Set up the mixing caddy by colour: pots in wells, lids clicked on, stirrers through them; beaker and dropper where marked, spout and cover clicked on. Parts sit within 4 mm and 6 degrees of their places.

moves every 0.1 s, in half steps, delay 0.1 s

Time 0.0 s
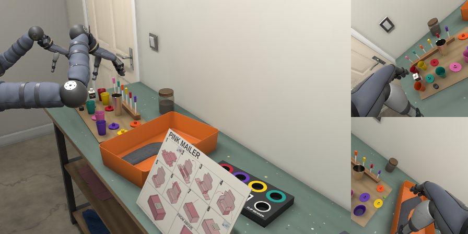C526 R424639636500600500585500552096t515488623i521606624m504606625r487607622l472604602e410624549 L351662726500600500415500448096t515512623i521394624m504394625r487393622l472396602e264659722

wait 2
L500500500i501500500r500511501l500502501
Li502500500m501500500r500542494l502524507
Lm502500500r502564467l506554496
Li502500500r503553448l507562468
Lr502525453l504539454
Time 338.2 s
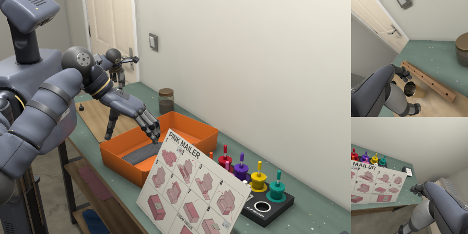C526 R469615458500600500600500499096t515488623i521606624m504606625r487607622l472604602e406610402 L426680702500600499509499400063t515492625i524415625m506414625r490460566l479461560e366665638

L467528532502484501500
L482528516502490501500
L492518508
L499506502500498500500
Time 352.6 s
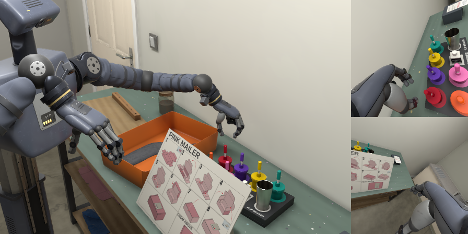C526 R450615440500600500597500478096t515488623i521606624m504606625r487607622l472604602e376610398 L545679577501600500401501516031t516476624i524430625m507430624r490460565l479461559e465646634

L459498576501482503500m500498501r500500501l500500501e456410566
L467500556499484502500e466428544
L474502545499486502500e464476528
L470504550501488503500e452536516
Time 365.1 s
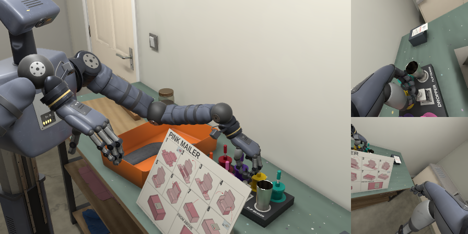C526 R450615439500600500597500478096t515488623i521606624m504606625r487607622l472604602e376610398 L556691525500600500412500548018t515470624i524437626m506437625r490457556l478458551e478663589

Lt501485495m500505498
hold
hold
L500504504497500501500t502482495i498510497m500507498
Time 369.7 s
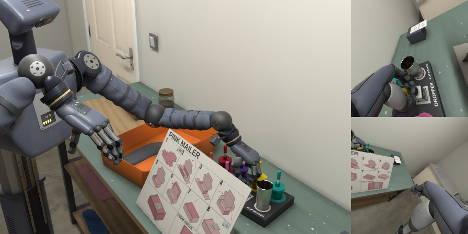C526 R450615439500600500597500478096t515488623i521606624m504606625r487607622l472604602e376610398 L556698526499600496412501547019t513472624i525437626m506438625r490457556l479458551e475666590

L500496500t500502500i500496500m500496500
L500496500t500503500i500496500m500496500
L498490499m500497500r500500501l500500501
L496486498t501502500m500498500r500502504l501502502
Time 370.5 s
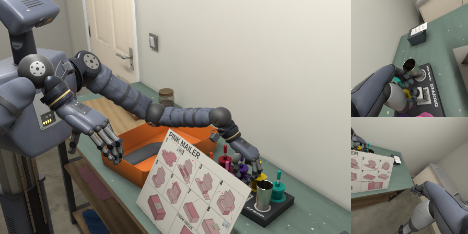C526 R450615439500600500597500478096t515488623i521606624m504606625r487607622l472604602e376610398 L555694525499600496412501548029t514475624i524431626m506432625r490459562l478460555e476665590

Lt501496500i500505500m500503500r500500503l501501504
Lt500489500i500512500m500511500l500500502
hold
Lt500496499i499502499m500501499l500499500
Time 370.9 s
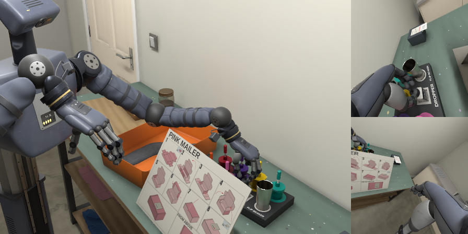C526 R450615439500600500597500478096t515488623i521606624m504606625r487607622l472604602e376610398 L555694525499600496412501547016t515469624i524438626m506438625r490460566l479461559e476665590

Lt500499500i500503499m500502500
hold
Lt501495499i500505500m500505500r500500498l500500499
Lt500498500i500501500m500502500r499500500l500501500
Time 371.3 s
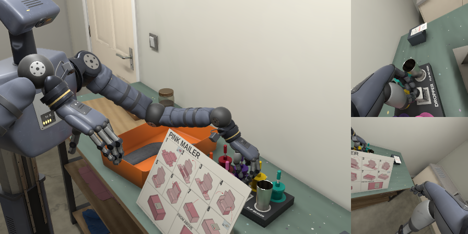C526 R450615439500600500597500478096t515488623i521606624m504606625r487607622l472604602e376610398 L555694525499600496412501547009t515466624i524443625m506441625r490460566l479460559e476665590

Lt500498500
Lt500495499i499502499m500502499r500500499l500500499
Lt500501500i500500501m500500501r500500501l501500500
Lt501497499i500502500m500502499r500500499l501500499
Lt500501500i500499500m500500501r500500501l500500501
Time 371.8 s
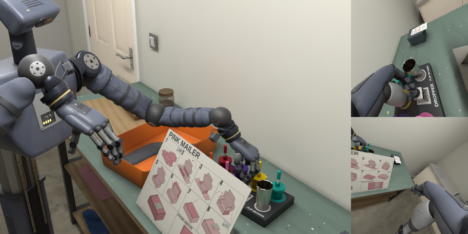C526 R450615439500600500597500478096t515488623i521606624m504606625r487607622l472604602e376610398 L555694525499600496412501547002t515462623i523445625m506443625r490460565l478461559e476665590

Lt500501501i500499500l500500501
Lr500500501
hold
L500502500
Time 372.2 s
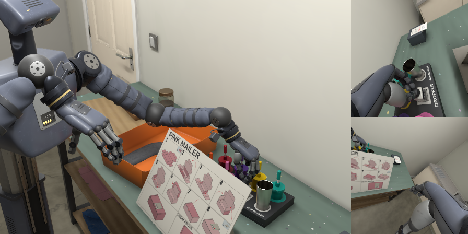C526 R450615439500600500597500478096t515488623i521606624m504606625r487607622l472604602e376610398 L555694525499600496412501547005t515464624i524443625m506443626r490460566l479461560e476665590

L500504500
L499508502
L499510502
L499516502m500499500
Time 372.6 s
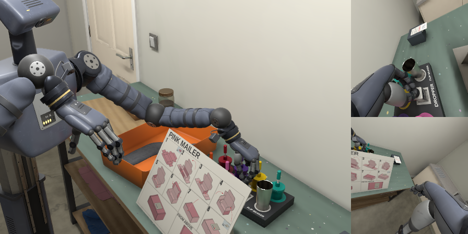C526 R450615439500600500597500478096t515488623i521606624m504606625r487607622l472604602e376610398 L555695525499600496412501547005t515464624i524443625m506444625r490460566l479461560e476665590

L499522502
L499526502
L497530501
L497538503t500499500
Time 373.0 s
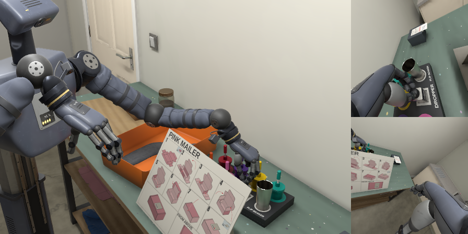C526 R449615439500600500597500478096t515488623i521606624m504606625r487607622l472604602e376610398 L556695525500600495412503547005t515464625i524443625m506445623r490460566l479461560e476666590

L497546503m500497503
hold
L498544504m500496504
L498530504t500498500m500496505
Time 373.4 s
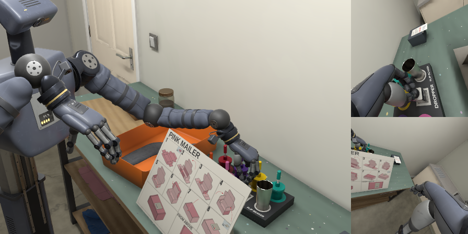C526 R449615440501600500597499478096t515488623i521606624m504606625r487607622l472604602e376610398 L556695525502600495412504547005t515464625i524443625m506445623r490460566l479461560e475666590

L498514504m501495505
L498504504
L498494504m501495504
L497494501t500499499m500495504
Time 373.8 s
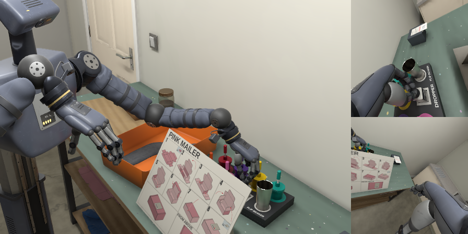C526 R450615439500600500597500478096t515488623i521606624m504606625r487607622l472604602e376610398 L555695525499600496412501547005t515463625i524443625m507443626r490460566l479461560e476666590

hold
L498496499t500501500m500502498
L500498500m500503497
Lm500503497
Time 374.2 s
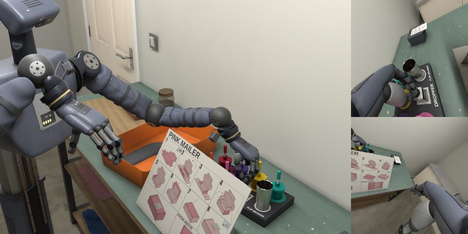C526 R450615439500600500597500478096t515488623i521606624m504606625r487607622l472604602e376610398 L555694525499600496412501547006t515463624i524443625m507441627r490460566l479461560e476665590

hold
L500502500
L500504500
L500508500
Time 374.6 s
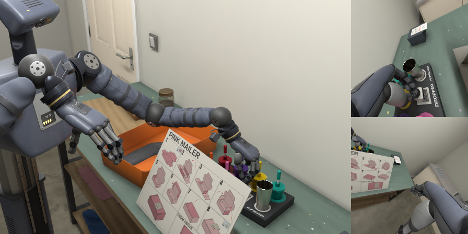C526 R450615440500600500597500478096t515488623i521606624m504606625r487607622l472604602e376610398 L555694525499600496412501547005t515464624i524443625m507443625r490460566l479461560e476665590

L500510500
L497514501
L497520501
L497524501
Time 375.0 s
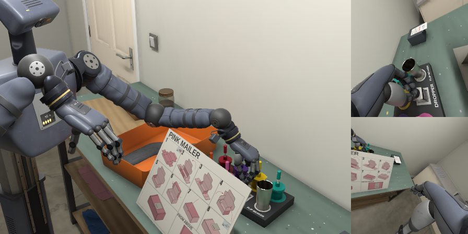C526 R450615439500600500597500478096t515488623i521606624m504606625r487607622l472604602e376610398 L555695525500600495412502547005t515464625i524443625m506444624r490460566l479461560e476666590

L497530501m500499502
L497538501
L497546503m500498503
L497548503t501498500
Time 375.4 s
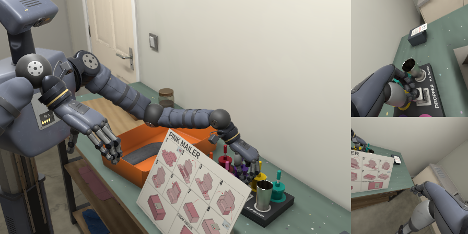C526 R449615440501600500597499478096t515488623i521606624m504606625r487607622l472604602e376610398 L556695525501600495412504547006t515465625i524443625m506445623r490460566l479461560e475666590

hold
Lt501497499m500497504
Lm500496504
hold
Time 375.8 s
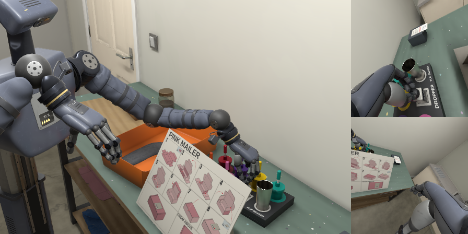C526 R449615440501600500597499478096t515488623i521606624m504606625r487607622l472604602e376610398 L556696525502600495412504547006t514466625i524443625m506445623r490460566l479461560e475666590

L496540505t501500499i500495500m500489505
L496514505t502510499i500487500m500479505
L497486503t502513499i500487500m500475505
L500482500t500512500m500476504
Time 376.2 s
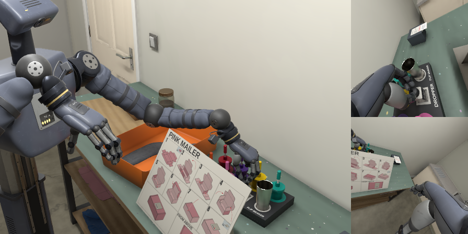C526 R449615439500600500597500478096t515488623i521606624m504606625r487607622l472604602e376610398 L555696526500600496412501547020t516470624i524436625m506434626r490460566l479461560e475666590

Lt499505501m500496499
Lm500506498
Lm500509498
Lt500499500
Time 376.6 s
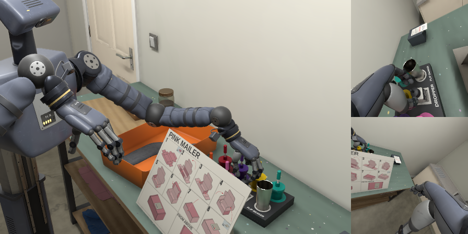C526 R450615439500600500597500478096t515488623i521606624m504606625r487607622l472604602e376610398 L555693525499600496412501547035t515478625i524430625m506425626r490460566l479461560e476665590

L502502501m500503499
L502502501
L502502501
hold
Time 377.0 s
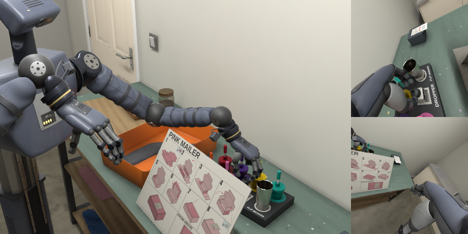C526 R450615439500600500597500478096t515488623i521606624m504606625r487607622l472604602e376610398 L556693526499600496412501547032t515477625i524430625m506429625r490460566l479461560e476665590

hold
hold
hold
L500476500
L498450504
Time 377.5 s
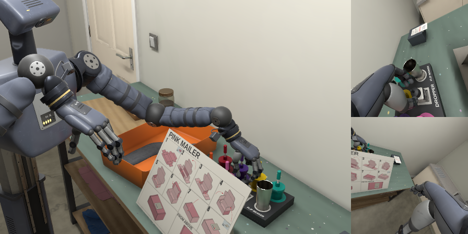C526 R450615439500600500597500478096t515488623i521606624m504606625r487607622l472604602e376610398 L556693525499600496412501547032t515477625i524430625m506429625r490460566l479461560e476665590

L489434521500498500500
L477432543500496500500
L465452568500494500500
L454478587502494501500t500496500i500504500m500504500
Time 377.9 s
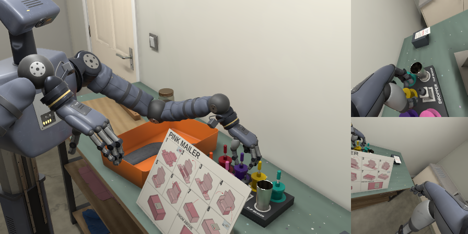C526 R450615439500600500597500478096t515488623i521606624m504606625r487607622l472604602e376610398 L553681530499600496411501546032t515477625i524430625m506429625r490460566l479461560e478662594

L448496595502494501500i500502500m500501500l500500499
L446500595499492502500t500492498i500504499m500503499r500500497l500500498
L445502594501492503500t500498500i500501500m500501500r501500500l501500500
L443502593502492501500t500496499i500503500m500503500r500500499l501500499
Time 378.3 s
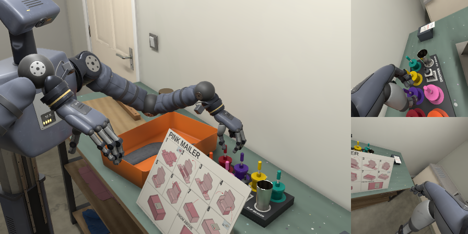C526 R450615440500600500597500478096t515488623i521606624m504606625r487607622l472604602e376610398 L543678549500600496409501541026t515473624i524432625m506432625r490460565l478461559e469664613

L442500590502492501500t500502500i500499500m500499500r500500502l500500501
L440500590502492501500t500496499i500502499m500502499r499500499l500500499
L439502591501492503500t500502501i500499500m501500500r500500501l500500501
L438502589499492502500m500501501
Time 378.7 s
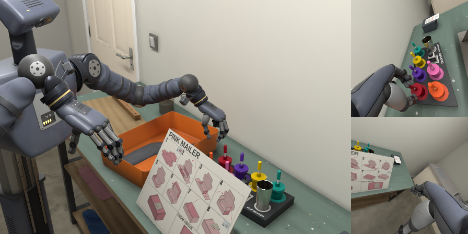C526 R450615439500600500597500478096t515488623i521606624m504606625r487607622l472604602e376610398 L530678569500600497407501536022t515471624i524434625m506433625r490460565l479461559e455661631

L436502588500490500500m500500501
L434502587502490501500
L434502587504490502500
L433502586502490501500
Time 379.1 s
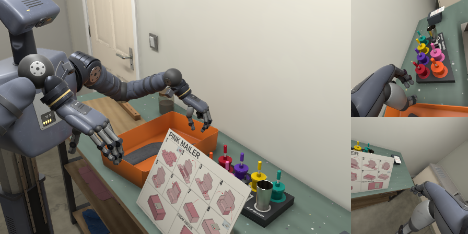C526 R450615440500600500597500478096t515488623i521606624m504606625r487607622l472604602e376610398 L516678588500600497404501529024t515472625i524433625m506434625r490460566l479461560e434662641

L431502586502490501500
L429502585501492503500
L429502585501490503500
L428502582502490501500
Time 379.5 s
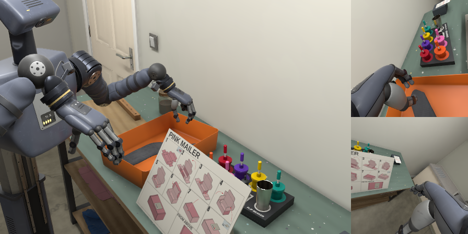C526 R450615439500600500597500478096t515488623i521606624m504606625r487607622l472604602e376610398 L501678606500600498403501523024t515472625i524433625m506434625r490460566l479461560e412666642

L425502579502490501500
L425502579502490501500
L423502578502492501500
L424502576501492503500
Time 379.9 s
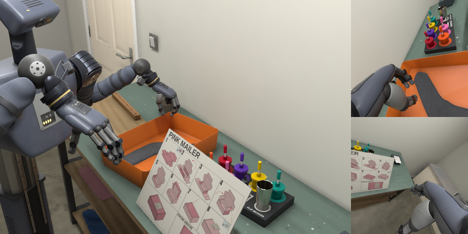C526 R450615439500600500597500478096t515488623i521606624m504606625r487607622l472604602e376610398 L485678623501600498401501515024t515472625i524433625m506434625r490460566l479461560e391667637

L423506574501490503500
L421512573502490501500
L422520571500492500500e437496454
L423528567500492500500e446498453
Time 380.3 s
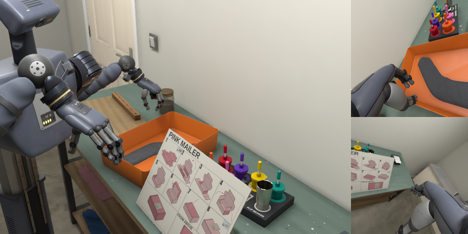C526 R450615440500600500597500478096t515488623i521606624m504606625r487607622l472604602e376610398 L468679640500600499400500509024t515472625i524433625m506434625r490460566l479461560e374665629

L428542563502492501500e452500454
L432556558502492501500e461504453
L443570547502492501500e474510454
L455580535502494501500e486516457
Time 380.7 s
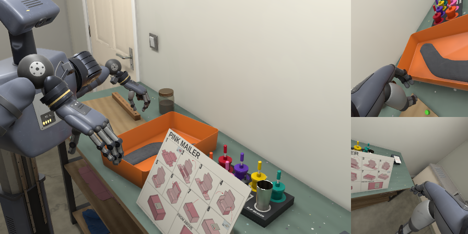C526 R450615439500600500597500478096t515488623i521606624m504606625r487607622l472604602e376610398 L452688654501600499400501503024t515472625i524433625m506434625r490460566l479461560e364665618

L471580522501494503500
L485572511
L493556506500496500500
L499538502e498502488
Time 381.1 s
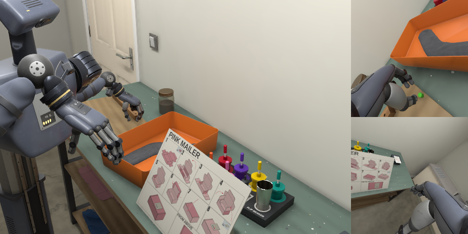C526 R450615439500600500597500478096t515488623i521606624m504606625r487607622l472604602e376610398 L444705659500600500400500499024t515472625i524433625m506434625r490460566l479461560e362669610

L500520500e494494498
L498506499
hold
hold
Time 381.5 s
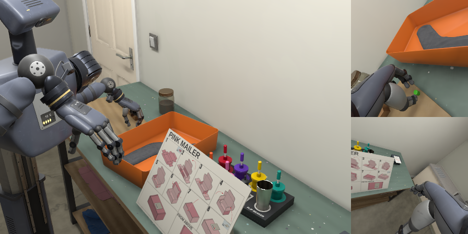C526 R450615440500600500597500478096t515488623i521606624m504606625r487607622l472604602e376610398 L444710659500600500400500497024t515472625i524433625m506434625r490460566l479461560e362669609

hold
hold
L500498500
L498498499
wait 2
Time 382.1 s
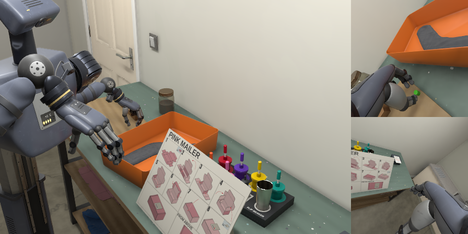C526 R450615439500600500597500478096t515488623i521606624m504606625r487607622l472604602e376610398 L444710659500600500400500497024t515472625i524433625m506434625r490460566l479461560e362669609

hold
L500510500e497498501
L500522500e494494504
L500528500e491490505
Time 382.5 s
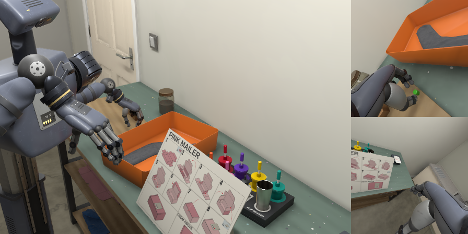C526 R450615439500600500597500478096t515488623i521606624m504606625r487607622l472604602e376610398 L444711659500600500400500497024t515472625i524433625m506434625r490460566l479461560e361669609

L499526502t500495500i500504500m500504500e494492504
L499522502t500494500m500505500e497494503
L500516500i500505500m500505500e497494503
Lt500495500i500505500m500505500e497496503
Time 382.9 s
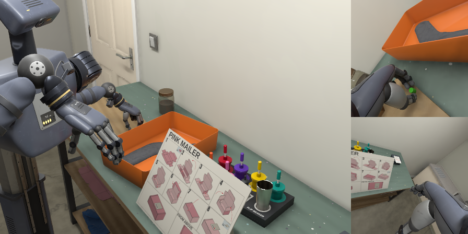C526 R450615440500600500597500478096t515488623i521606624m504606625r487607622l472604602e376610398 L444717659500600500400500497016t515468625i524437625m506437625r490460566l479461560e360667610

L500502500t500495500i500505500m500505500
Lt500495500i500505500m500505500
Lt499500500i500505500m500501500
Li500505500
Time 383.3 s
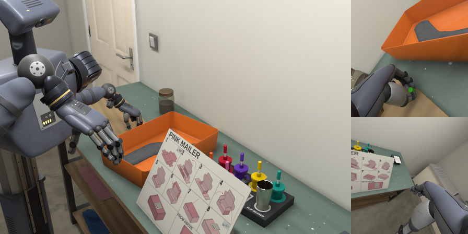C526 R450615439500600500597500478096t515488623i521606624m504606625r487607622l472604602e376610398 L444717659500600500400500497008t516465625i524442625m506441626r490460566l479461560e360667610

Li500506500
Lt500493498i500501499m500503498
Lt501489497i499501499m500505498r500500498l500499498
Lt502490498i499499499m500504499r500500497l501500497
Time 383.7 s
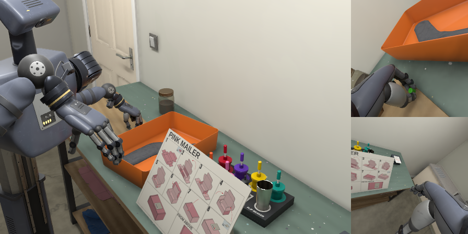C526 R450615439500600500597500478096t515488623i521606624m504606625r487607622l472604602e376610398 L444717659500600500400500497007t515465625i524445626m506442625r490460566l479461560e360667610

Lt501493498i499501499
L500496500i499503499r500500497l500500498
L500476500r500500497l500499498
L503450499
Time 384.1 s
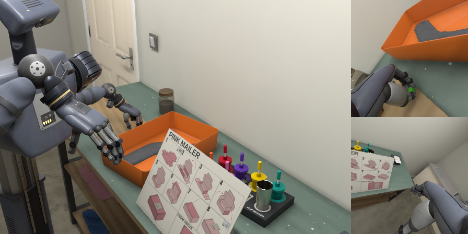C526 R450615439500600500597500478096t515488623i521606624m504606625r487607622l472604602e376610398 L444716659500600500400500497006t516463625i524443625m506441626r490460562l479461556e360666610

L509424495r500499498l500499498
L514408488500502500500t500493498m500504498e500486520
L527404479500504500500e516504518
L539408471m500505498r499499499l500500499e535522519
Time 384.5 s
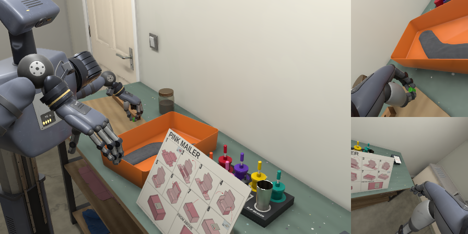C526 R450615440500600500597500478096t515488623i521606624m504606625r487607622l472604602e376610398 L446699658500600500400500498006t516464625i523444626m506442626r490459560l479460554e358663614

L550418460500502500500t500492498i499504499r499499498e541518531
L560432452500502500500l500499499e540506543
L567446444l500499499e544500549
L574460438500504500500r500499499e555502550
